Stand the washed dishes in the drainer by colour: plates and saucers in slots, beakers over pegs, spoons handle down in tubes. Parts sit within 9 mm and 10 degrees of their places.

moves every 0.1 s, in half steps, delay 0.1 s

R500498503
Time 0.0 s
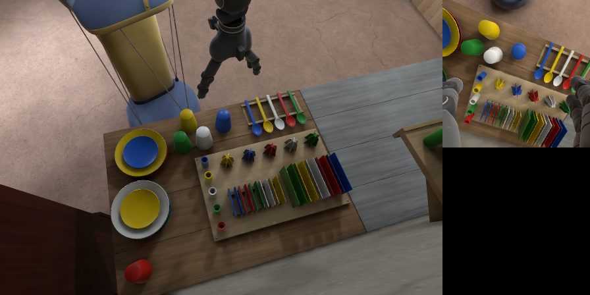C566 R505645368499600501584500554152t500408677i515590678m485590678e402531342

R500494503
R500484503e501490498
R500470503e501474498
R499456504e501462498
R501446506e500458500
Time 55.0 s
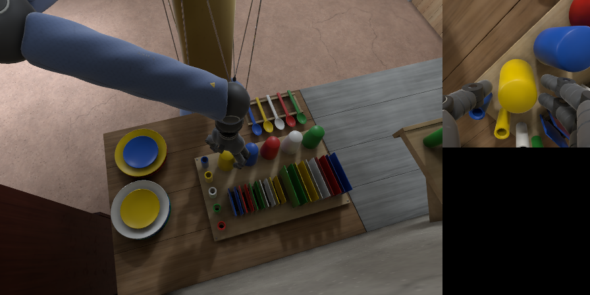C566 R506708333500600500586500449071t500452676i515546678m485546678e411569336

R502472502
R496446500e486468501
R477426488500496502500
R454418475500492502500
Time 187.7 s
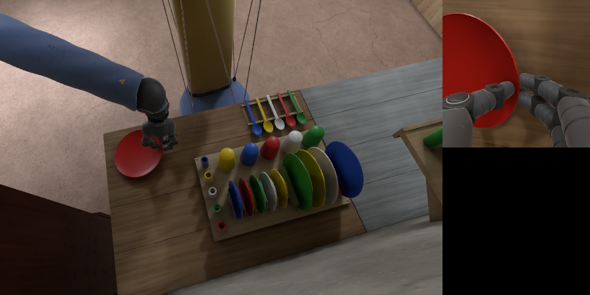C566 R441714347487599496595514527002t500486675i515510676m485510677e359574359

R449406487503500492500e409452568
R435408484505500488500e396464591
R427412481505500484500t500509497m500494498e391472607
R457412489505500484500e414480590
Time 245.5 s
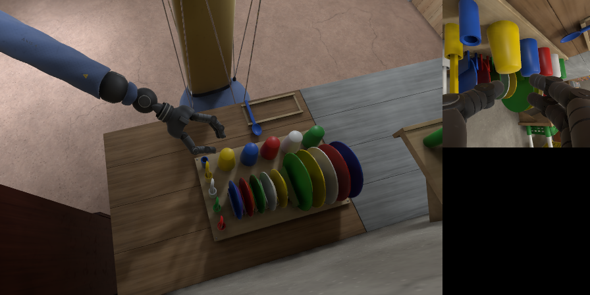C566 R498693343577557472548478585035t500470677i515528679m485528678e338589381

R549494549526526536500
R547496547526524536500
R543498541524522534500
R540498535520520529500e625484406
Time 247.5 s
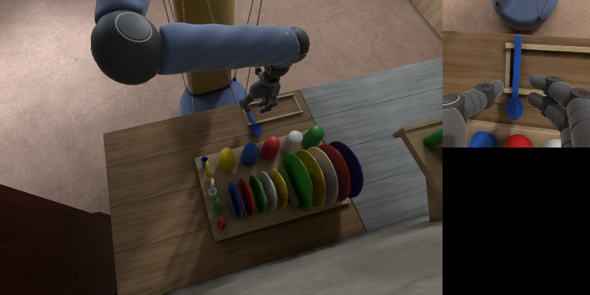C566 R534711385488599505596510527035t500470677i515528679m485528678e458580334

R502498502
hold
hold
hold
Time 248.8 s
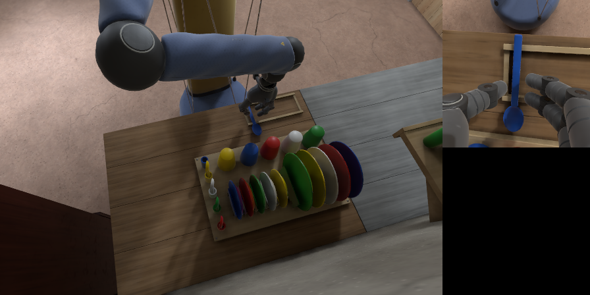C566 R533721386488599506596510527023t500476676i515522678m485523678e458588335

R496534506i500495500e500522504
R500518504t500504500i500495500m500495500
Rt500504500i500495500m500495500
Rt500504500i500495500
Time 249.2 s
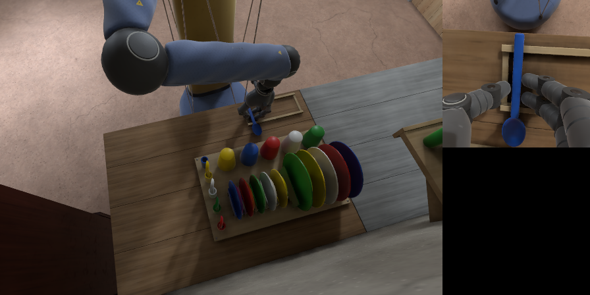C566 R533725386488599505596510527013t500480676i515516678m485517678e459590336

Rt500504500i500495500m500495500
Rt500499500i500494500m500495500
Rt500502499i500498499m500499499
Rt500506498i500497498m500497498
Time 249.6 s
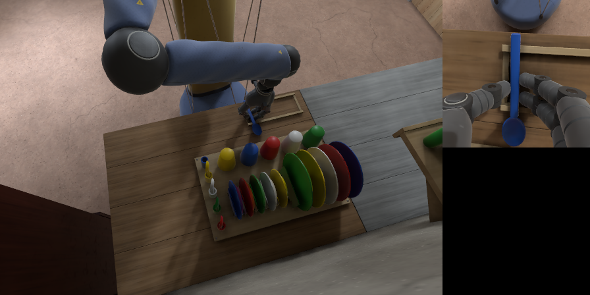C566 R533725386488599505596510527010t500480677i515512679m485514678e459590336

Rt500510497i500495497m500496498
Rt500511496i500494497m500494498
hold
Rt500509497
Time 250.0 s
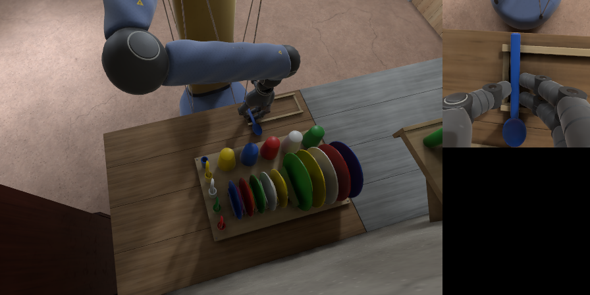C566 R532725386488599505596510527008t500482676i515513678m485514678e459590336

Ri500493497
hold
R500498504
R500480504
R500456502
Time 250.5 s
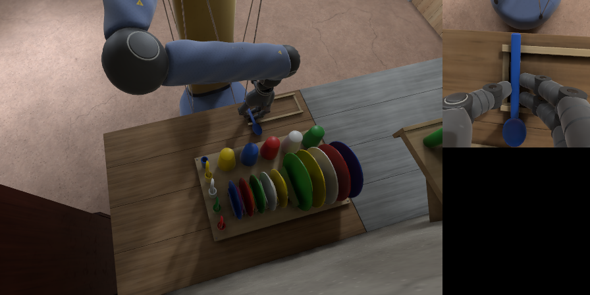C566 R532724386488599505596510527008t500483676i515513678m485514678e458590336

R492434495498498498500
R479426489496494496500e455442487
R456428475489484485500e415440488
R438436464482474475500e366444491
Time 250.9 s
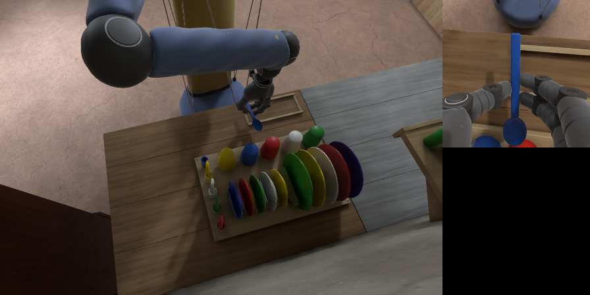C566 R528710383493600501595506532008t500483676i515513678m485514678e449579333

R434448462478470468500
R440458466476470468500e339466509
R450470473478472472500e348482520
R460474475480476477500e346502528
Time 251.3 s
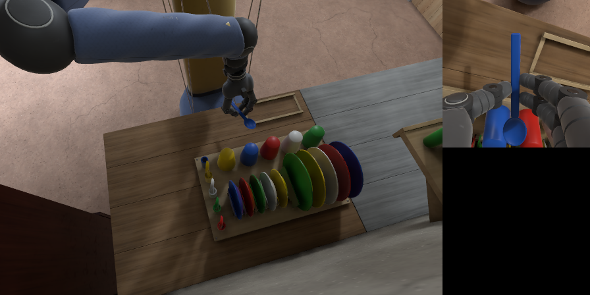C566 R515701375517598486585493552008t500483676i515513678m485514678e418571335

R463478477484478477500e333516543
R463480479483478479500e332526555
R463484482483480479500e331534567
R467484482485480479500e336532577
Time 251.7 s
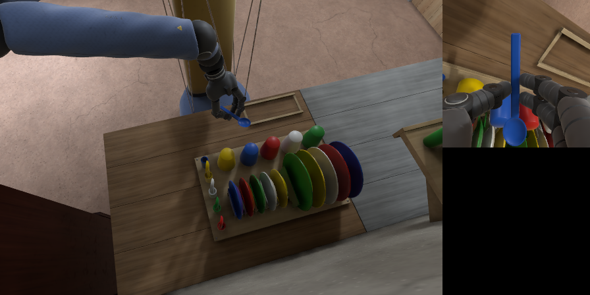C566 R508697370534592479574487566008t500483676i515513678m485514678e386575344

R467486482485480479500
R467484480483480479500
R467486480484478477500
R463486478484476475500m500493497
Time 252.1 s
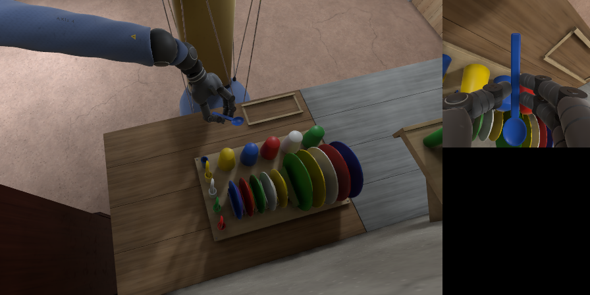C566 R502694365551583476561485578008t500483676i515513678m485514678e357581362

R458486471482474473500
R452486467478472468500
R448484462476468466500e402496610
R445484456476466464500e422490595
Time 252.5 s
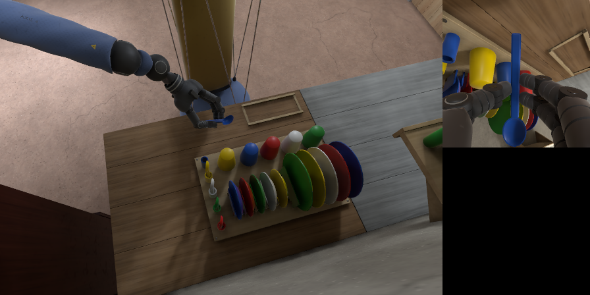C566 R492691358571567477541487590008t500483676i515513678m485514678e334582384

R443484452476466464500e445492574
R437488448476468464500e462496556
R432492439476470466500e476498536
R440500440482476475500
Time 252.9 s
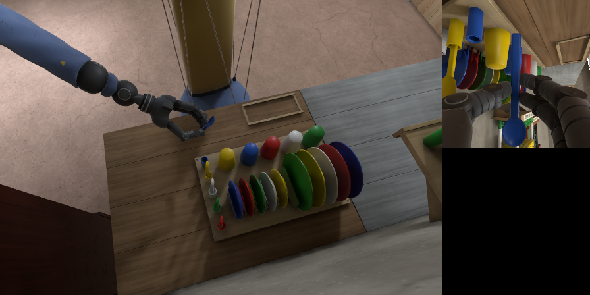C566 R479688347589544486517497599008t500483676i515513678m485514678e325580397

R459512449491486485500
R484514469496494494500
R497506488
hold
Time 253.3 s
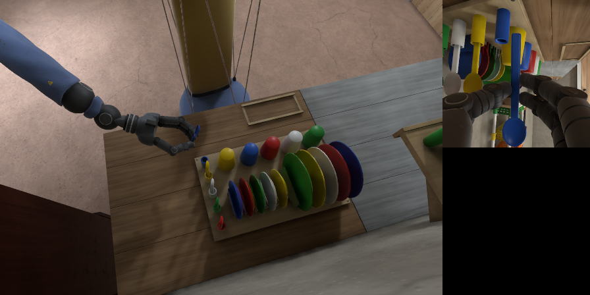C566 R474690339592537491510500600008t500483676i515513678m485514678e325581396

hold
R508498497501502492500
R517498485501502482500
R528498472500502470500
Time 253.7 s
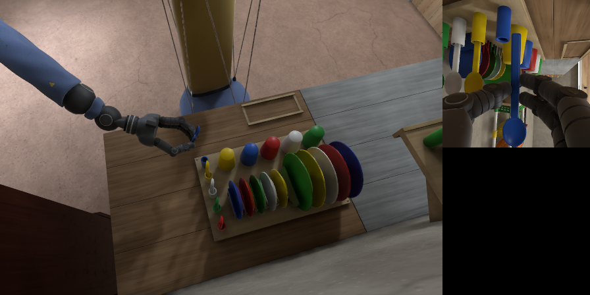C566 R475690338594532490511499599008t500483676i515513678m485514678e327584394

R534498464501502462500
R536502470500502466500
R533508480500502474500
R523514491499502484500
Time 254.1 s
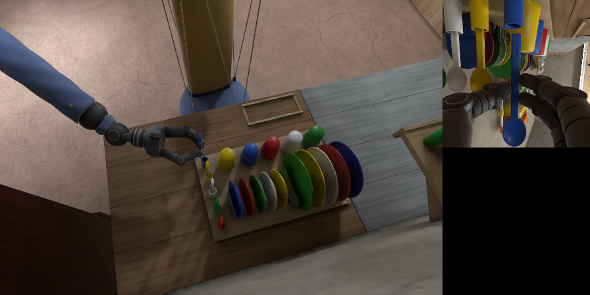C566 R482690331599510490510496599008t500483676i515513678m485514678e335595386

R508520501e523528482
R500520502e515516487
R502518502e511516493
R502512502
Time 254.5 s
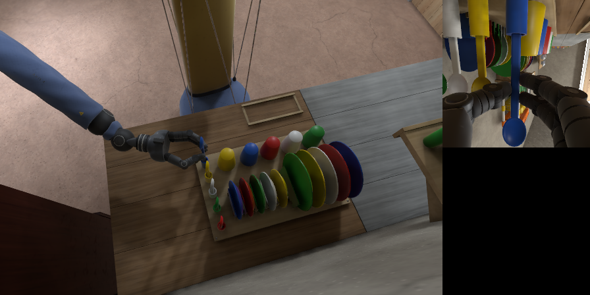C566 R483695331599507490511496599008t500483676i515513678m485514678e339599383

R502502502
hold
hold
hold
hold
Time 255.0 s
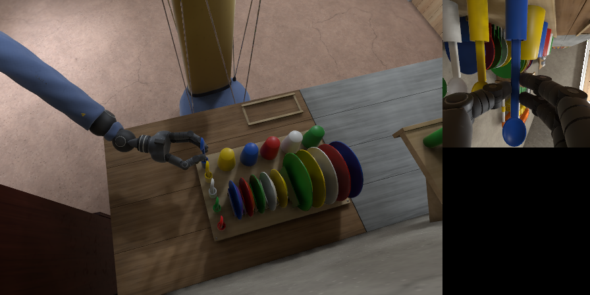C566 R483695331599507490511496599008t500483676i515513678m485514678e339600383

hold
R500496502
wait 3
R502522502
R500544502
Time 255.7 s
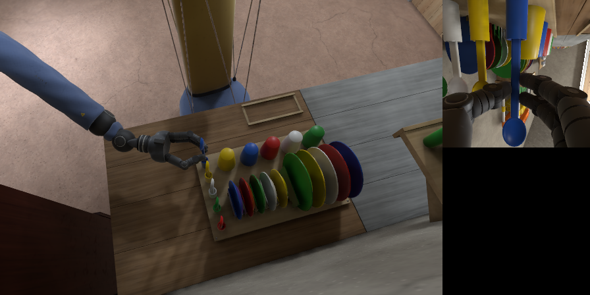C566 R483696331599507489511496599008t500483676i515513678m485514678e340601383

R500550502
R502538502
R502520502
hold
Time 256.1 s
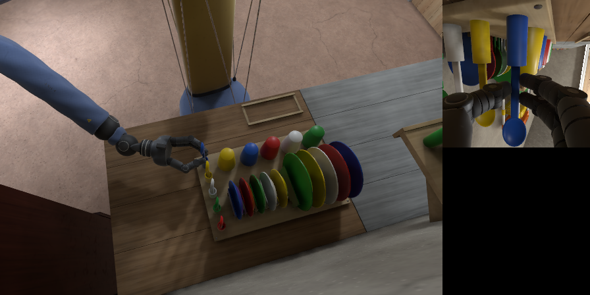C566 R483705331599507490510496599008t500483676i515513678m485514678e343607381

hold
hold
Rt500506498i500495498m500495498
Rt500502499i500498499m500498499
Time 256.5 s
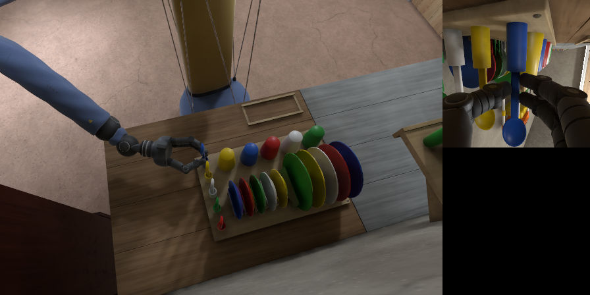C566 R483706331599507490511496599008t500482676i515513678m485514678e343607381

Rt500499500i500501500m500501500
Rt500498500i500502500m500502500
Rt500497500i500503500m500503500
Rt500496500i500504500m500504500
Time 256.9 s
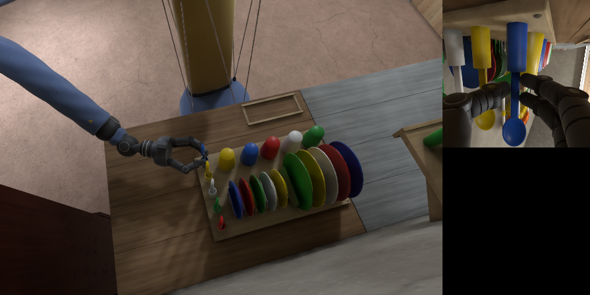C566 R483706331599507490511496599013t500480676i515515678m485516678e343607381

Rt500494500i500508500m500507500
Rt500497500
Rt500498500i500505500
hold
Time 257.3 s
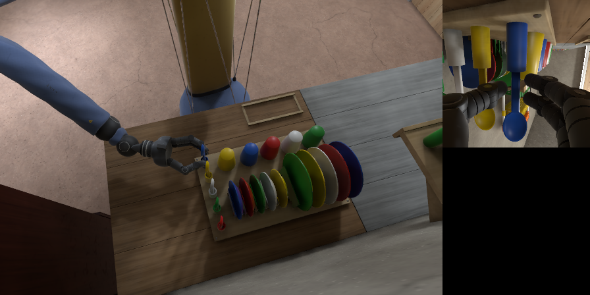C566 R483706331599507490511496599024t500475676i515522678m485523678e343607381

R498496504
R478490505
R455480507
R439452510e460458529
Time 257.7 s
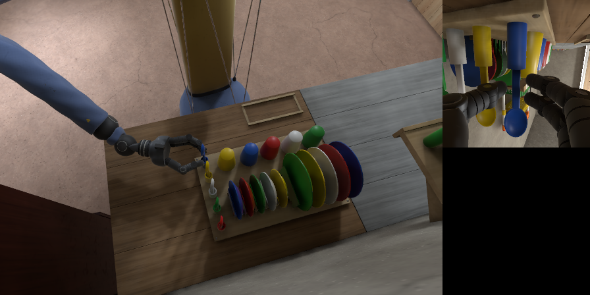C566 R478704331599507489511496599025t500475676i515523678m485523678e340604384

R437422510
R449400507498498500500
R463396508
R478414505
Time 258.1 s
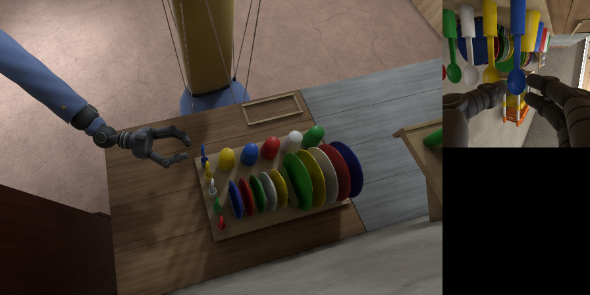C566 R467686333599507490511497599025t500475676i515523678m485523678e328590394

R486440503
R494470504
R500488502
hold
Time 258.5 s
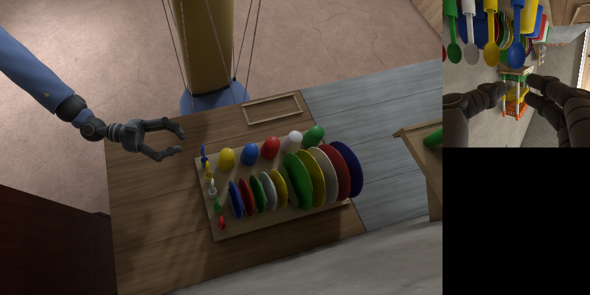C566 R465678333599507490510496599025t500475676i515523678m485523678e324586398

hold
hold
hold
hold
